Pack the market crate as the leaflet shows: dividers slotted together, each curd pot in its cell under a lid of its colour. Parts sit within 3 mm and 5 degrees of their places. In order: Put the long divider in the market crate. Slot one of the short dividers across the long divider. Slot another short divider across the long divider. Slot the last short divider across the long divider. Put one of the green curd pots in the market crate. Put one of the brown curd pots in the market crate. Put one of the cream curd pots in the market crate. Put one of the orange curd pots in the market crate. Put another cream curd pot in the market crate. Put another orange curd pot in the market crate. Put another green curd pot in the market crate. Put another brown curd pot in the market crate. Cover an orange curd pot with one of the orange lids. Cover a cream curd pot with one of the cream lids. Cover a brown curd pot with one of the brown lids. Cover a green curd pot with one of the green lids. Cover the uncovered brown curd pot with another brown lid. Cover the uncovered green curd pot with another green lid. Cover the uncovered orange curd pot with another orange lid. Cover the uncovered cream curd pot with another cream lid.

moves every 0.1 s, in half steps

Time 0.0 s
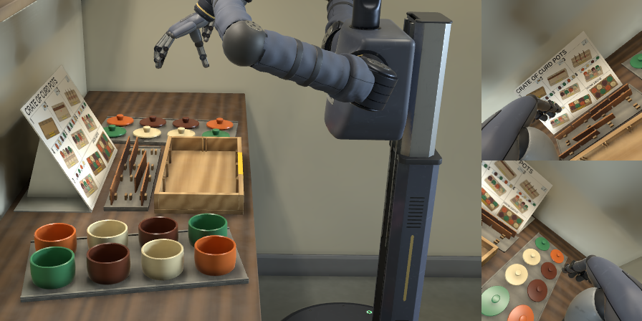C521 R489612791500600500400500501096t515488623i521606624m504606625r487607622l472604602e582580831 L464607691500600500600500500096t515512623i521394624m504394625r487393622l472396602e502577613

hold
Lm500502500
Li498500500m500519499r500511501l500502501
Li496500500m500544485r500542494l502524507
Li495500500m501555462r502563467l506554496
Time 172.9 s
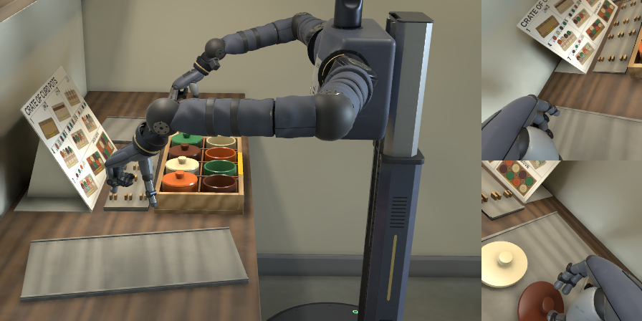C521 R457674801500600500402500482030t515524625i524569625m506570625r490540566l478539560e554609834 L445652584500600500583500444066t515509624i515398625m506456574r490460566l479461560e542599560

R506524496
R504530498
R502528500
R500520500
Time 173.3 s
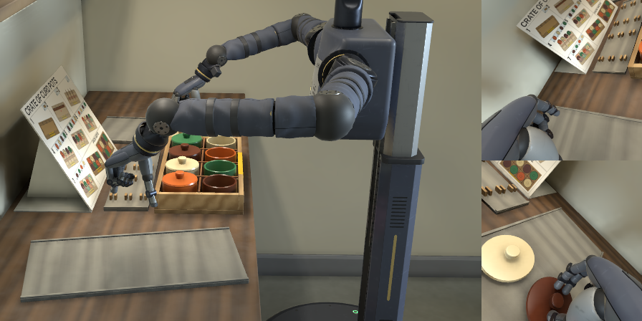C521 R458679801500600500402500482030t515524625i524569625m506570625r490540566l478539560e554610834 L445652584500600500583500444066t515509624i515398625m506456574r490460566l479461560e542599560

hold
R500502500
hold
hold
Rt500505500i500496500m500497500
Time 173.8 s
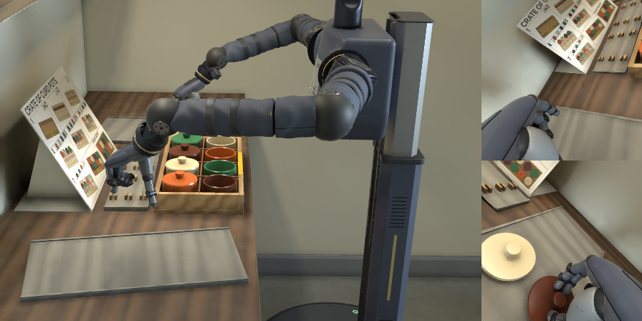C521 R458681801500600500402500482030t515524625i524569625m506570625r490540566l478539560e553610834 L445652584500600500583500444066t515509624i515398625m506456574r490460566l479461560e542599560

Rt500506500i500495500m500496500
Rt500506500i500495500m500496500
Rt500505500i500495500m500496500
Rt500505500i500495500m500496500
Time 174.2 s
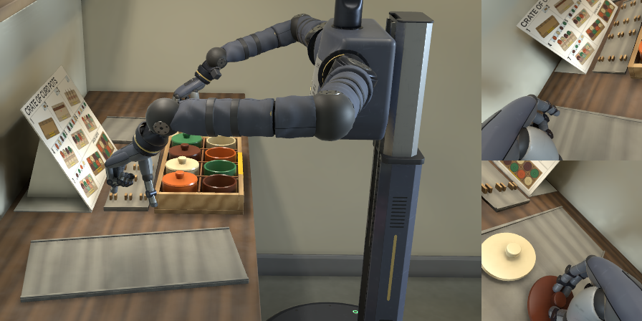C521 R458681801500600500402500482019t515530625i524563626m506565625r490540566l478539560e553610834 L445652584500600500583500444066t515509624i515398625m506456574r490460566l479461560e542599560

Rt500500499i500495500m500496500
Ri499500499m500496500
Rt500507498i499497499m500499499
Rt501517496i499495498m500497498r500500497l501501498
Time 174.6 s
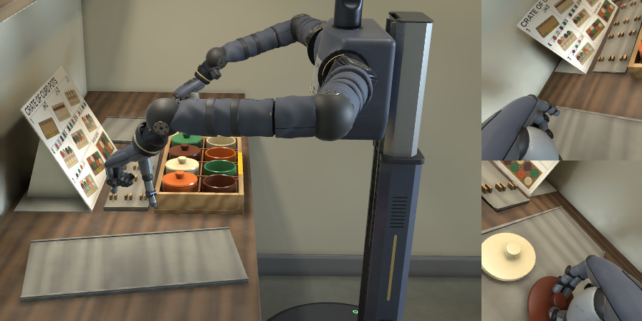C521 R458681801500600500402500482017t515530624i524562625m506563625r490540566l478539560e553610834 L445652584500600500583500444066t515509624i515398625m506456574r490460566l479461560e542599560

Rt502522494i499491498m500495497
R500498500t502516496i499492498r500500497l501501497
R500484498r500500497
R500466496i498491497r500500497l500500498
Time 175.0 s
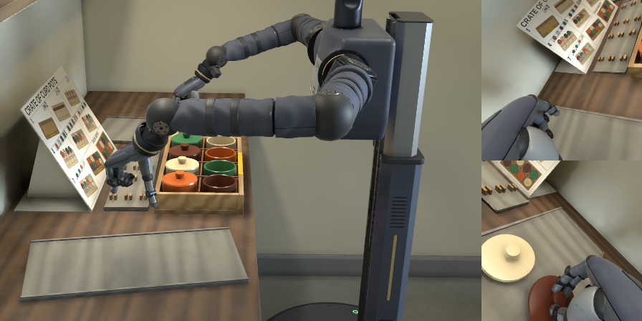C521 R458678801500600500402500482015t515533625i525562626m506563625r490540562l479540556e553610834 L445652584500600500583500444066t515509624i515398625m506456574r490460566l479461560e542599560

R503436484r500500497l500500498
R508416468t502515495m500493497r500500497l500500498
R513416443t502518494i498490497m499492497l500501498
R517430419t502520493i498489497m499491497r500501497l500501498
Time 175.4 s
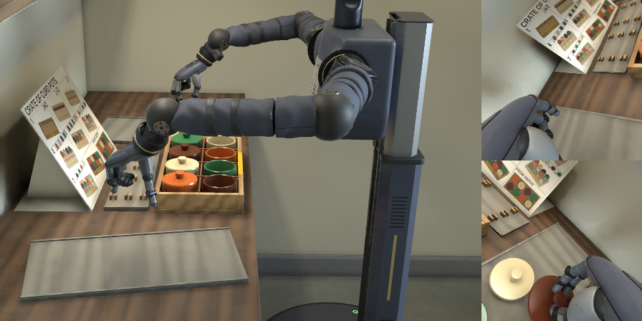C521 R460662791500600500402500482015t515533625i524562626m506563625r490540559l478540554e555608835 L445652584500600500583500444066t515509624i515398625m506456574r490460566l479461560e542599560

R520450403l500501498e466500498
R522468395i498489496l500501498
R522484391m500491496r500501499
R524496389
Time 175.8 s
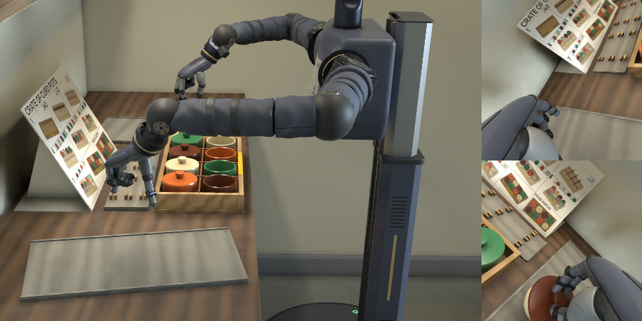C521 R465656768500600500402500482014t515533624i524561626m506563625r490541557l478542551e546609833 L445652584500600500583500444066t515509624i515398625m506456574r490460566l479461560e542599560

R524498389
R522498389t503520493r500501499
R522500389e404518459
R524500389
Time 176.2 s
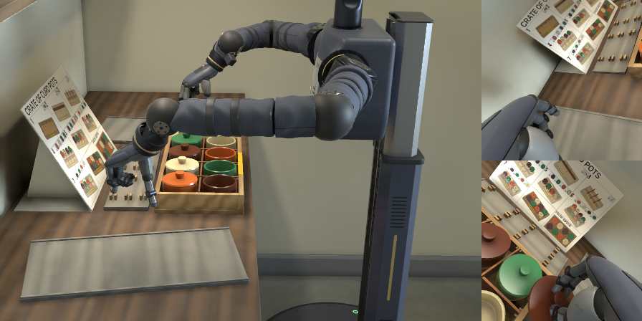C521 R470656744499600500402500482014t515533625i525561625m506563625r490542556l478542551e527614826 L445652584500600500583500444066t515509624i515398625m506456574r490460566l479461560e542599560

R524500389
R524500389
R524500389
R524500389e408514397
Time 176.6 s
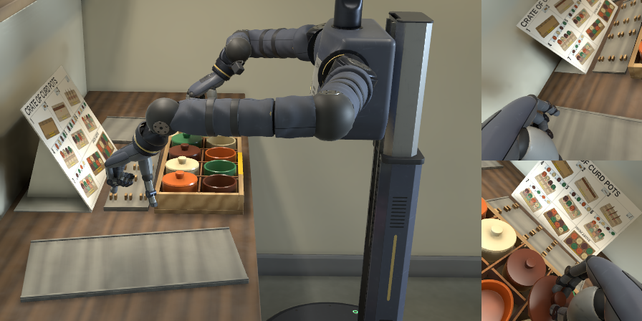C521 R475656720500600500402500482014t515533625i525561625m506563625r490542556l478542551e504619808 L445652584500600500583500444066t515509624i515398625m506456574r490460566l479461560e542599560

R524498389e416506387
R524498389e427504380
R522500389
R524500389e451488377
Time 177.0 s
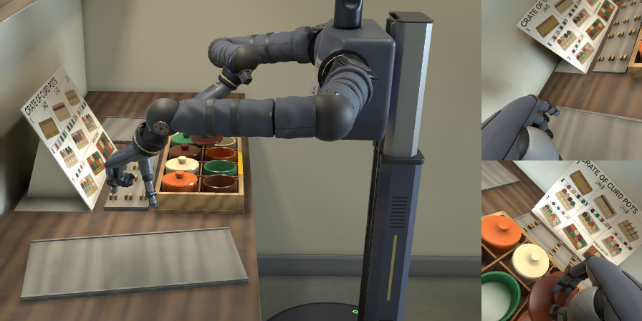C521 R480656696500600500402500482014t515533625i525561625m506563625r490542556l478542551e488621782 L445652584500600500583500444066t515509624i515398625m506456574r490460566l479461560e542599560

R524498389e459454379
R524500391e471448380
R524504391e483454383
R524508391e495466384
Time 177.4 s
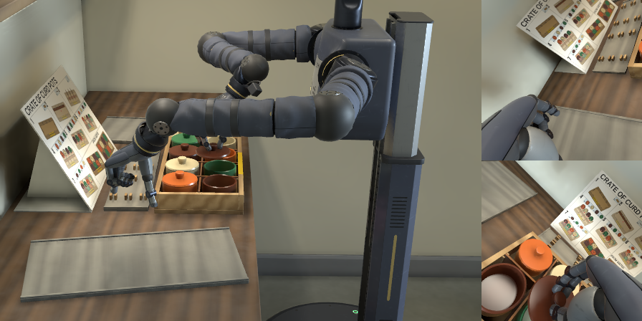C521 R485657672500600501402500482014t515533625i525561625m506563625r490542556l478542551e481611755 L445652584500600500583500444066t515509624i515398625m506456574r490460566l479461560e542599560

R522516397e504488394
R521526409
R513530441e511530443
R508528470e507532474
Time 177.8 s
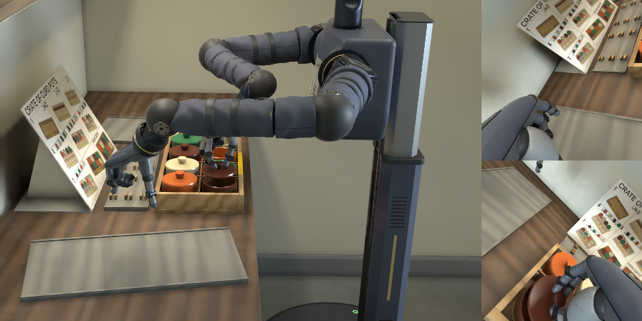C521 R489662655500600501402500482014t515533625i525561625m506563625r490542556l478542551e483612735 L445652584500600500583500444066t515509624i515398625m506456574r490460566l479461560e542599560

R500518492
R500506500
hold
hold
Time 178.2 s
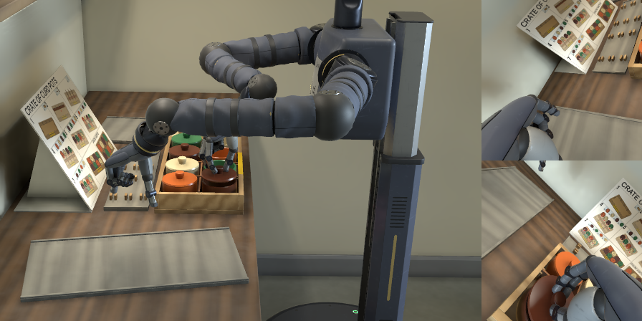C521 R489664654500600500402500482014t515533625i525561625m506563625r490542556l478542551e484614734 L445652584500600500583500444066t515509624i515398625m506456574r490460566l479461560e542599560

R502508500
R502516500
R502520502
R500516502
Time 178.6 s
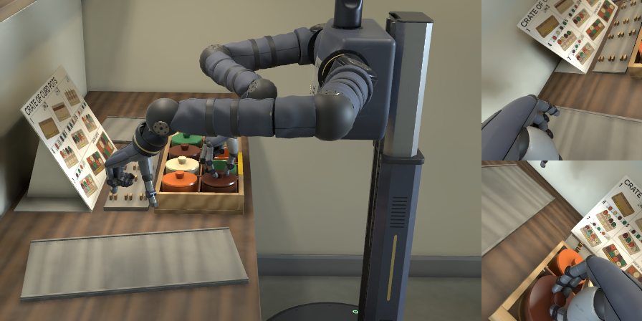C521 R489667654500600500402500482014t515533625i525561625m506563625r490542556l478542551e484616734 L445652584500600500583500444066t515509624i515398625m506456574r490460566l479461560e542599560

R500508500
R500502500
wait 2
Rt501510497i499494498m500496498
Rt500499500i500499500m500499500
Rt500498500i500501500m500501500
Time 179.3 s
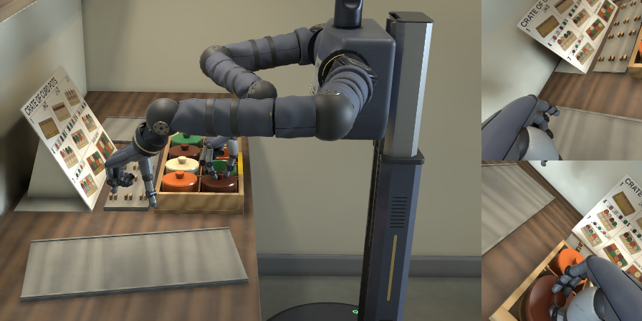C521 R489668654500600500402500482016t515531625i525562626m506563625r490542556l478542551e484617734 L445652584500600500583500444066t515509624i515398625m506456574r490460566l479461560e542599560

Rt500498500i500503500m500503500
Rt500497500i500504500m500504500
Rt500493500i500507500m500507500r500499502l500499501
Rt500494500i499505500m500504500r500497503l500500503
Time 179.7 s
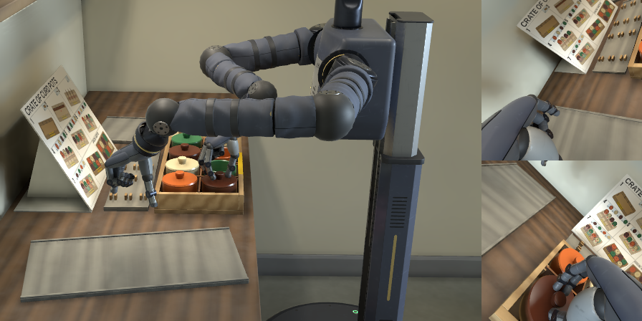C521 R489668654500600500402500482027t515526625i525568626m506569625r490541557l478541552e484617734 L445652584500600500583500444066t515509624i515398625m506456574r490460566l479461560e542599560

Rr500499506l501498505
Rt500499500r500499504l500499503
Rr500500503l501498504
R500492502r500500502
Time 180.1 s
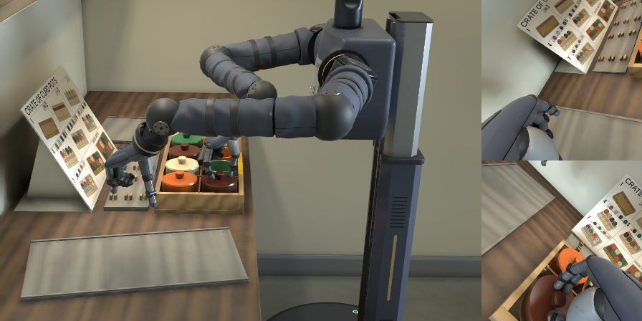C521 R489668654500600500402500482031t515524625i524569626m506570625r490540562l478539557e484617734 L445652584500600500583500444066t515509624i515398625m506456574r490460566l479461560e542599560

R500478504r500500502l501499503
R495472526500498500500r500500502
R484478563500496500500r500500502
R479488593500494498500e486486601
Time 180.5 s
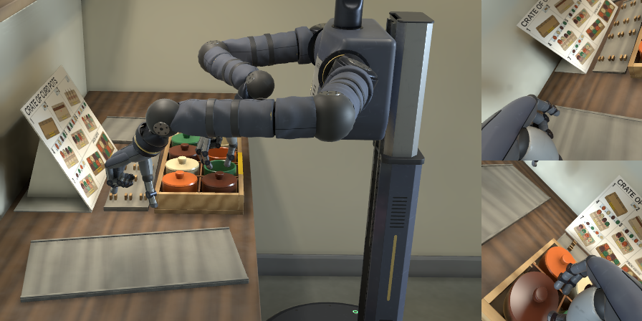C521 R487663663500600500402500480031t515524625i524569626m506570625r490540565l479539559e483615741 L445652584500600500583500444066t515509624i515398625m506456574r490460566l479461560e542599560

R474494607500494498500r500500502e493486616
R476498611500494500500e503490626
R478500609500492500500e515492631
R480500609500492500500e527490632
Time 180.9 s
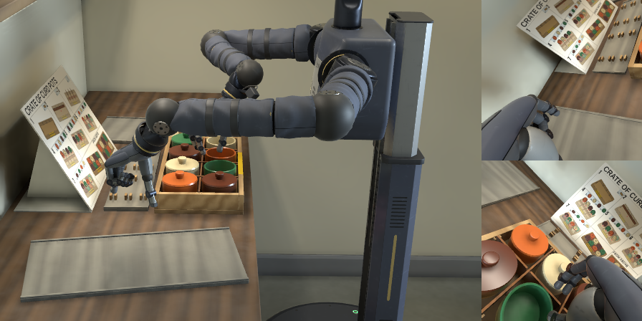C521 R482663687500600499403500474031t515524625i524569626m506570625r490540566l479539559e483612768 L445652584500600500583500444066t515509624i515398625m506456574r490460566l479461560e542599560

R482498611500494500500
R486500611502494500500
R490500612502492500500
R494500612500492498500e583486623
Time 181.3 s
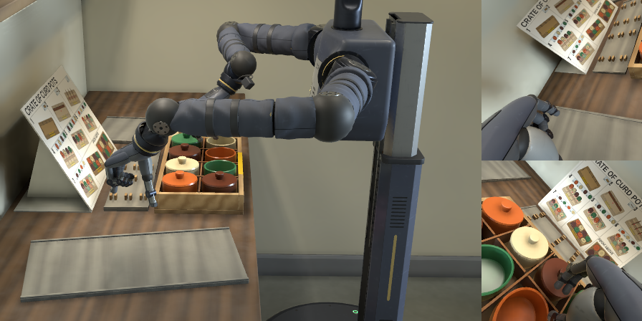C521 R479663711500600500405500469031t515524625i524569626m506570625r490540566l479539559e494611797 L445652584500600500583500444066t515509624i515398625m506456574r490460566l479461560e542599560

R498500610500494498500e595484620
R500500612500494500500e610488608
R504500612500492500500e625492599
R506498612500492500500e635488588
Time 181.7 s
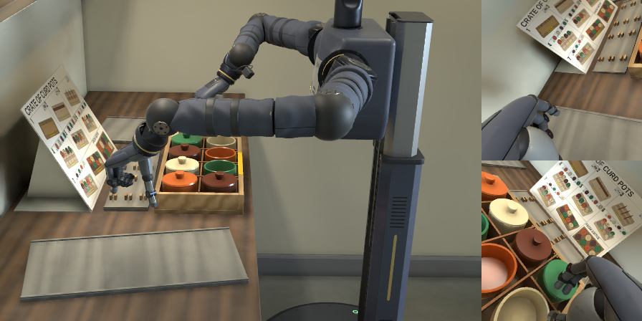C521 R479662736500600500407500464031t515524625i524569626m506570625r490540566l479539559e518608821 L445652584500600500583500444066t515509624i515398625m506456574r490460566l479461560e542599560

R510500611500494500500
R512502611500494500500
R514506611500494500500
R514518605500494500500
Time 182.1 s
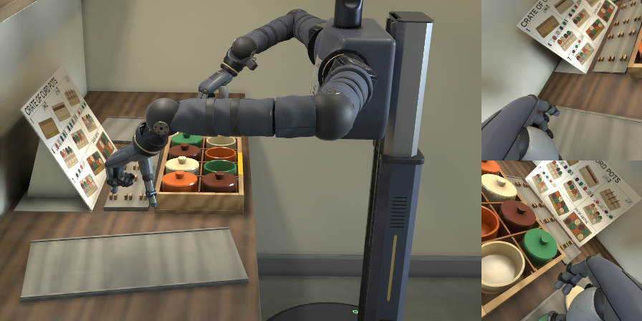C521 R482664760500600499409500460031t515524625i524569626m506570625r490540566l479539559e549606834 L445652584500600500583500444066t515509624i515398625m506456574r490460566l479461560e542599560

R513536593500494500500
R508544569502496500500
R504542536
R501530512500498498500
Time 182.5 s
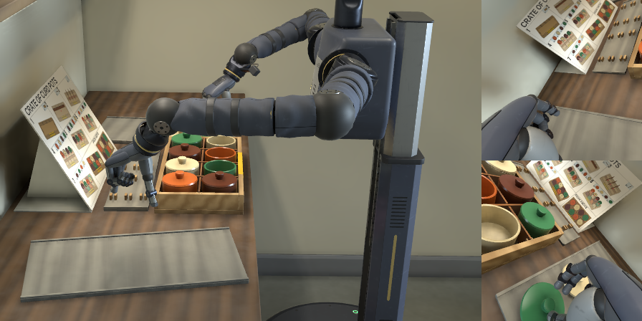C521 R484672772500600500410500457031t515524625i524569626m506570625r490540566l479539559e564606835 L445652584500600500583500444066t515509624i515398625m506456574r490460566l479461560e542599560

hold
hold
hold
hold
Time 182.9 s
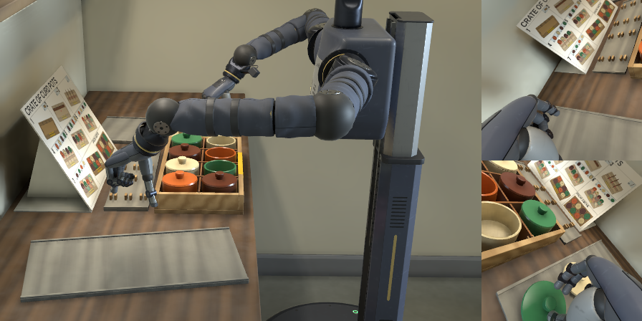C521 R484673772501600500410500457031t515524625i524569626m506570625r490540566l479539559e563606835 L445652584500600500583500444066t515509624i515398625m506456574r490460566l479461560e542599560

R500508500
R500516500
R500524500
R500530500
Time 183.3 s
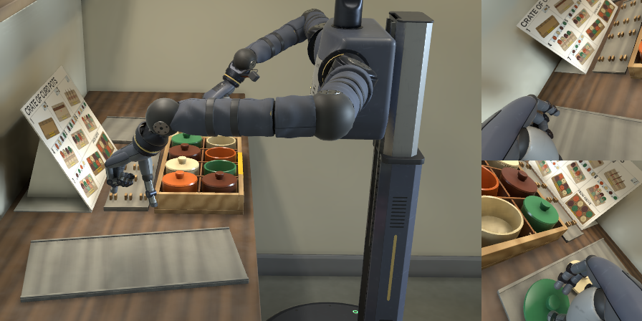C521 R484677772501600500410500457031t515524625i524569626m506570625r490540566l479539559e562606835 L445652584500600500583500444066t515509624i515398625m506456574r490460566l479461560e542599560

R500526500
R500518500500500502500
R500510500
hold
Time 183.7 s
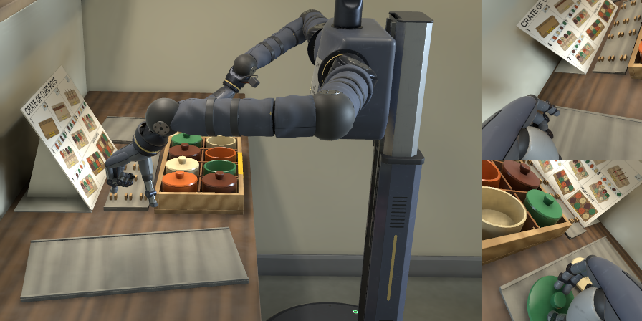C521 R484681772500600500410500457031t515524625i524569626m506570625r490540566l479539559e561607835 L445652584500600500583500444066t515509624i515398625m506456574r490460566l479461560e542599560

hold
Rt500506500i500495500m500496501
Ri500494500
Rt500506500i500494500m500495500
Rt500505500i500494500m500494500
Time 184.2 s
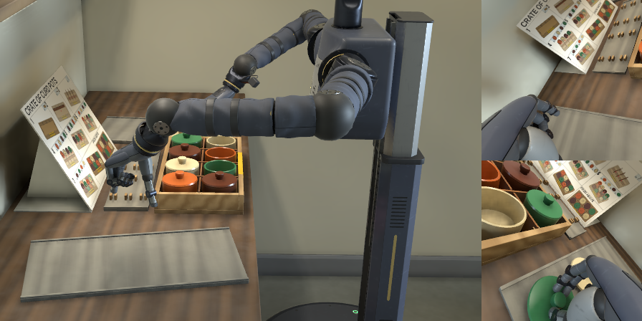C521 R484681772500600500410500457020t515529625i524563626m506565626r490540566l479539559e561607835 L445652584500600500583500444066t515509624i515398625m506456574r490460566l479461560e542599560

Rt500501500i500494500m500494500
Ri500499500m500494500
Rt501507498i499497498m500498498
Rt502516495i499494497m500496497r500501498l500501499
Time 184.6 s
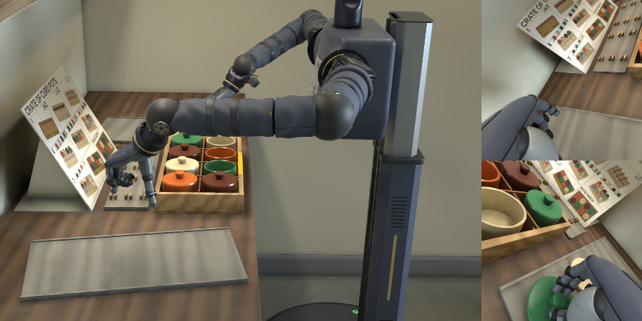C521 R483680772500600500410500457017t515530625i524561625m506562626r490540566l479539559e561607835 L445652584500600500583500444066t515509624i515398625m506456574r490460566l479461560e542599560

Rt502522493i498491497m500493496r500500497l501500497
Rt502519494
R500498500i498490497r500500497l501500497
R500486500t502518494m500491496r500500497
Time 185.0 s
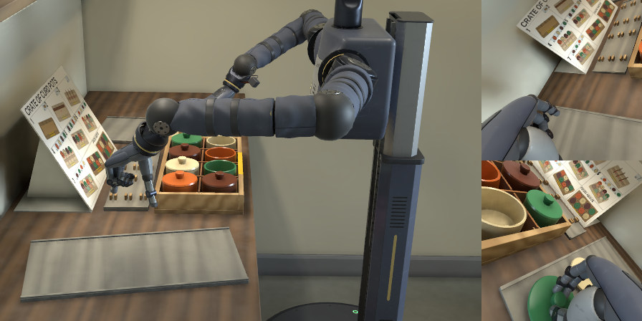C521 R484680772500600500410500457015t515532624i524562625m506562625r491540562l480539556e561607835 L445652584500600500583500444066t515509624i515398625m506456574r490460566l479461560e542599560

R500468498t502519494l500500498
R499440488i498489497r499500497l500500498
R495420474t502520493l500500498
R491420449r500500497l500501498
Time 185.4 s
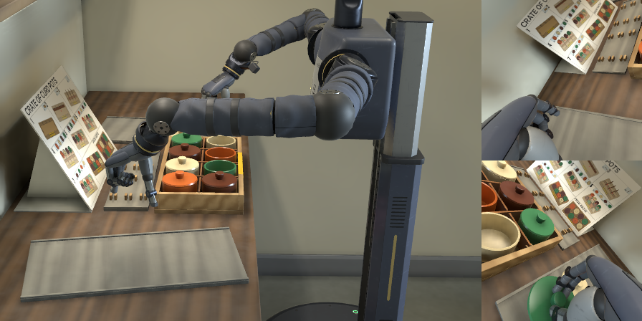C521 R483667768500600500410499457015t515532624i524561626m506562625r490540559l479539553e562606835 L445652584500600500583500444066t515509624i515398625m506456574r490460566l479461560e542599560

R486434427i498489496r500501498
R483460411e395498486
R482482399r500501499l500501499e375496475
R484494395
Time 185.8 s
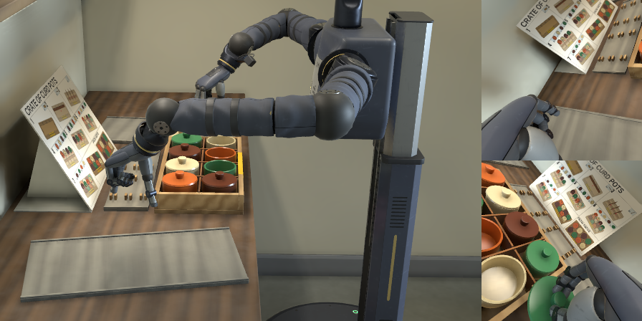C521 R479659748500600500410500457014t515532624i524561626m506562625r490541558l479541552e541606832 L445652584500600500583500444066t515509624i515398625m506456574r490460566l479461560e542599560

R490498393r500501499l500501499
R496498392500500500500
R500500392e378498423
R504500394r499501499l500501500
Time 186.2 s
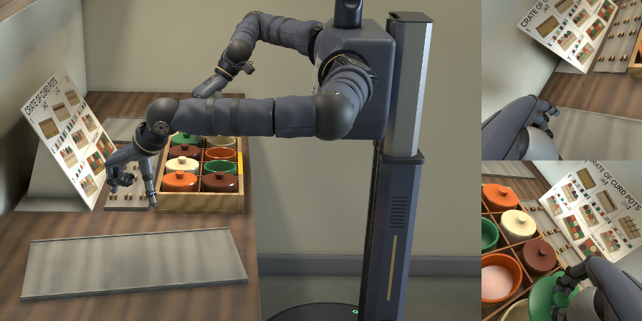C521 R478659725500600500410500457015t515532624i524561626m506562625r490541557l478541551e514606818 L445652584500600500583500444066t515509624i515398625m506456574r490460566l479461560e542599560

R510498394
R518500393
R522500395
R526500397e431500382
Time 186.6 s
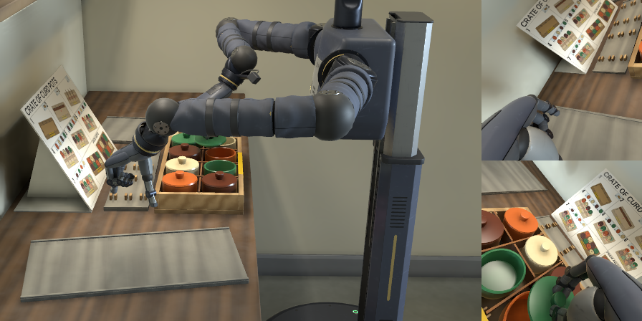C521 R482659701500600500410500457014t515532624i524561626m506562625r490542556l478542551e494608796 L445652584500600500583500444066t515509624i515398625m506456574r490460566l479461560e542599560

R528502397
R529508404
R527514413
R519520443
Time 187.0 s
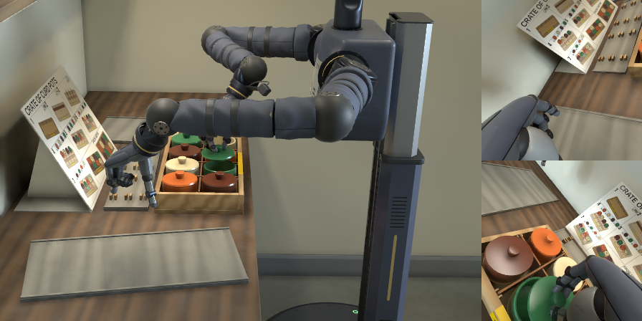C521 R488661681500600500410500457014t515532624i524561626m506562625r490542556l478542551e483610771 L445652584500600500583500444066t515509624i515398625m506456574r490460566l479461560e542599560

R510522471
R503514490
hold
hold
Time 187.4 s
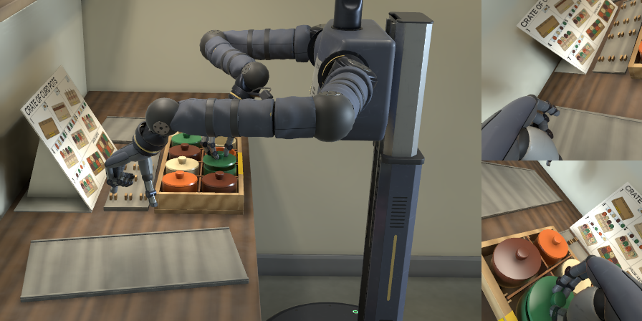C521 R489664679500600500410500457014t515532624i524561626m506562625r490542556l478542551e483612766 L445652584500600500583500444066t515509624i515398625m506456574r490460566l479461560e542599560

hold
R502508500
R502518500
R502520500e500504500
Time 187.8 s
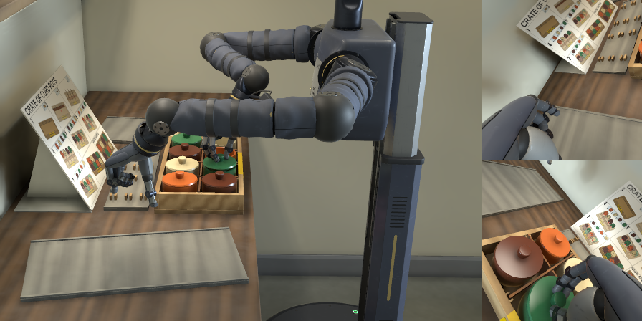C521 R489667679500600500410500457014t515532624i524561626m506562625r490542556l478542551e483613766 L445652584500600500583500444066t515509624i515398625m506456574r490460566l479461560e542599560

R502516502
R500510500
R500504500
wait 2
Rt501510497i499495498m500495498
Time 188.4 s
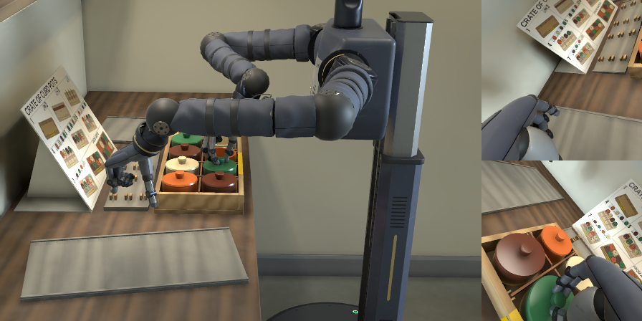C521 R489668679500600500410500457016t515531625i524562626m506562625r490542556l478542551e483614766 L445652584500600500583500444066t515509624i515398625m506456574r490460566l479461560e542599560

Rt500501500i500500501m500499500
Rt500499500i500501500m500502500
Rt500498500i500503500m500503500
Rt500497499i500504499m500504499
Rt500494500i500507500m500507500r500499502l500499501
Rm500504500r501497503l501498505
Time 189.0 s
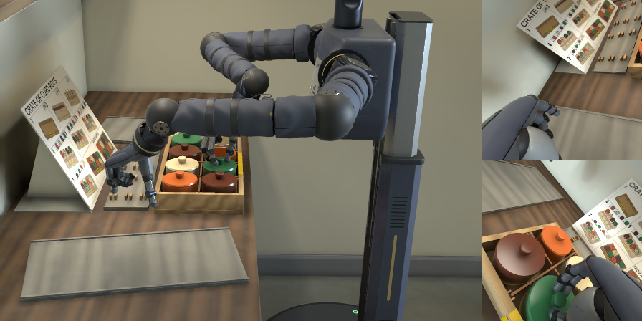C521 R489668679500600500410500457024t515527624i524566625m506567625r490542557l478542551e483614766 L445652584500600500583500444066t515509624i515398625m506456574r490460566l479461560e542599560

Rr500499506l500499503
Ri500501500l501498505
Rr500499503l500499504
R500494502r500500502
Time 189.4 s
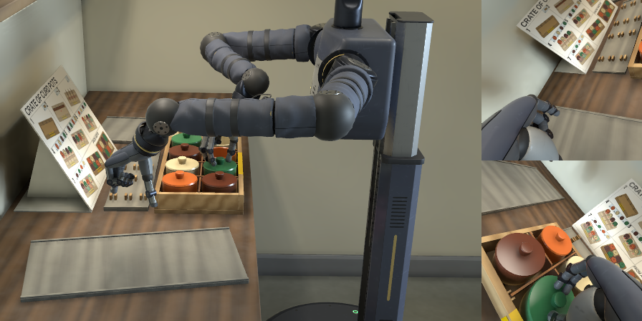C521 R489668679500600500410500457030t515524625i524570626m506569625r490540563l478539557e483614766 L445652584500600500583500444066t515509624i515398625m506456574r490460566l479461560e542599560

R500480502t501500500r500500502
R497472522r500500502l501500501
R489476555500502500500r500500502l501500501
R483484585
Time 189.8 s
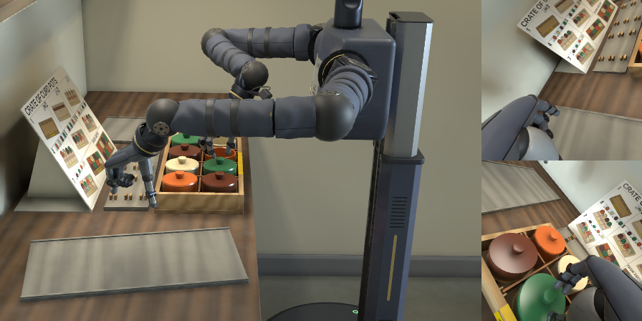C521 R488664685500600500410500457030t515524625i524570626m506569625r490540565l479539559e484611773 L445652584500600500583500444066t515509624i515398625m506456574r490460566l479461560e542599560

R480492601500502500500e540486612
R480498605e551486617 Le500500500
R482500605500502500500e565488620
R486500605
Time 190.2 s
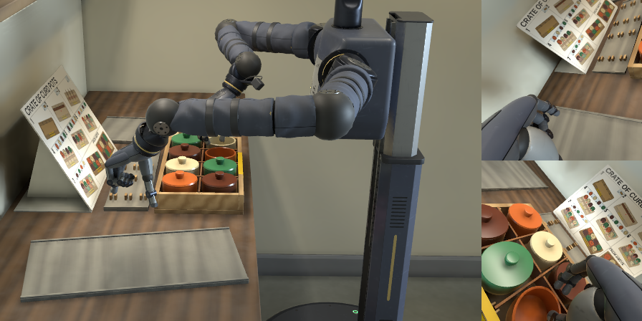C521 R484663707500600500409500459030t515524625i524570626m506569625r490540566l479539559e495609798 L445652584500600500583500444066t515509624i515398625m506456574r490460566l479461560e542598560

R488498605500502500500
R490502606502504500500
R492500606
R494500606500502498500
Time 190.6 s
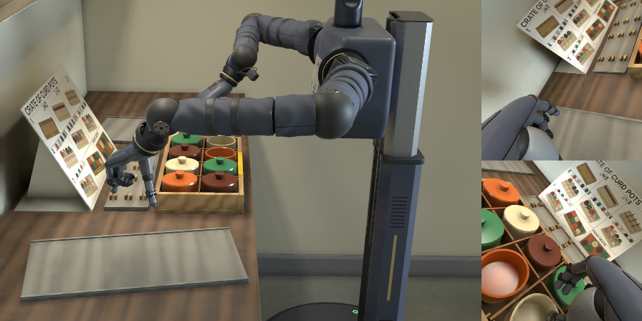C521 R481663730499600500408500460030t515524625i524570626m506569625r490540566l479539559e516607820 L445652584500600500583500444066t515509624i515398625m506456574r490460566l479461560e542598560

R496498606
R498498606500502500500
R500500606
R502500606500504500500
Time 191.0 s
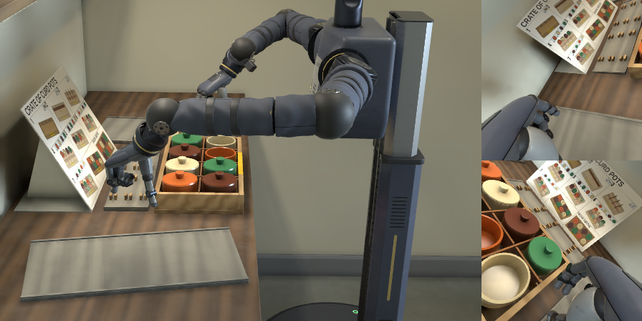C521 R481663753500600500408500461030t515524625i524570626m506569625r490540566l479539559e544606833 L445652584500600500583500444066t515509624i515398625m506456574r490460566l479461560e542598560

R504500606
R508500605e608500508
R510500605502502500500e600502502
R512500607e590502495
